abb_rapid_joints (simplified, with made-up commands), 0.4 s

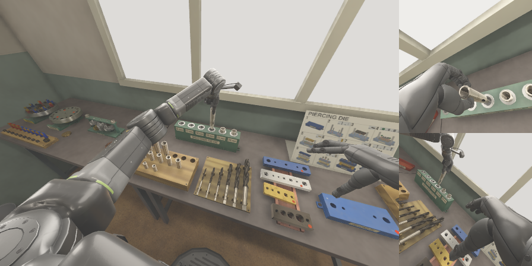R joints 90 85 -78 136 -100 42 -149, 387 -209 314, 24 29 -93, 81 46 36, 96, tips 15 -12 123, 21 106 124, 4 106 125, -13 107 122, -28 104 102. L joints 79 18 -57 58 36 -83 48, 684 189 243, 0 0 -100, -95 -32 0, 22, tips 15 -29 124, 24 -65 125, 5 -66 125, -10 -43 56, -22 -41 51. Torso joints 373. Base. Head 21 41. Camera 73 30 626, 70 28 -66, 36 -93 0
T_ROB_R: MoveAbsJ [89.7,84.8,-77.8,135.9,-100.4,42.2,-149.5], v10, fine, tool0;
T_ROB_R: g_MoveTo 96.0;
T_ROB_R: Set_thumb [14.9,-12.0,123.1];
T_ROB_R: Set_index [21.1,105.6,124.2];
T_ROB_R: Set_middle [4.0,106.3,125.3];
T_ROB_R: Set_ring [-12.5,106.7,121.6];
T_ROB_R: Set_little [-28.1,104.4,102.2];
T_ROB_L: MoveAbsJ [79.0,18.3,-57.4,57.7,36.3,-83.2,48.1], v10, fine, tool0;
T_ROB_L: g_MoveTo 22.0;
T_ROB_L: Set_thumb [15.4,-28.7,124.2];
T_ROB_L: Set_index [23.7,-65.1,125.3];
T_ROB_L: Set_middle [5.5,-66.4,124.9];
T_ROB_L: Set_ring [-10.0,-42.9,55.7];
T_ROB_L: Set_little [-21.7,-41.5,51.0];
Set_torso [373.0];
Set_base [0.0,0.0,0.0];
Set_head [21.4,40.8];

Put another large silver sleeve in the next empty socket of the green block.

T_ROB_L: MoveAbsJ [77.7,18.4,-57.5,58.2,35.7,-82.5,48.8], v30, fine, tool0;
T_ROB_L: g_MoveTo 7.2;
T_ROB_L: Set_thumb [16.4,-47.7,118.2];
T_ROB_L: Set_index [22.5,-54.7,122.5];
T_ROB_L: Set_middle [5.4,-56.8,121.2];
T_ROB_L: Set_ring [-10.1,-43.2,55.5];
T_ROB_L: Set_little [-21.3,-41.5,51.0];
Set_base [0.0,0.1,0.0];
Set_head [21.5,40.7];
